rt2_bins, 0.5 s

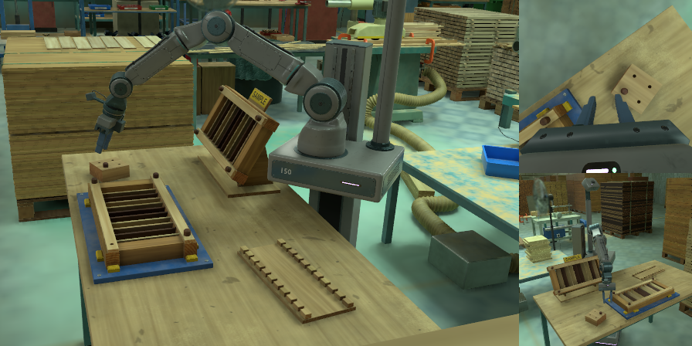R 257 -676 130, 8 -33 -94, -97 -25 0, 34. Base. Camera 1730 534 754, -86 -38 -35, -42 91 4

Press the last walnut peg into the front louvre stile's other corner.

0 100 112 99 128 128 128 175 128 128 128
